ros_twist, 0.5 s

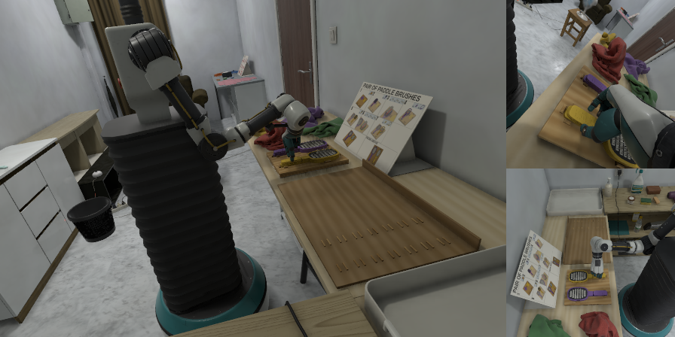R 440 -143 60, 1 -1 -100, 20 98 -1, 17, tips 15 24 125, 15 69 125, 7 43 74, -10 40 66, -22 39 60. Base. Camera -29 -1102 525, 27 86 -42, 92 -36 -14

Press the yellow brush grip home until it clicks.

twist: {linear: {x: 0.002, y: 0.000, z: 0.007}, angular: {x: 0.00, y: 0.00, z: 0.00}}
gripper: {position: 0.004}
thumb: {thumb_x: -0.002, thumb_y: 0.016, thumb_z: 0.000}
index: {index_x: 0.000, index_y: -0.016, index_z: 0.000}
middle: {middle_x: 0.000, middle_y: 0.000, middle_z: 0.000}
ring: {ring_x: 0.000, ring_y: 0.000, ring_z: 0.000}
little: {little_x: 0.000, little_y: 0.000, little_z: 0.000}
cmd_vel: {linear: {x: 0.000, y: 0.000}, angular: {z: 0.000}}
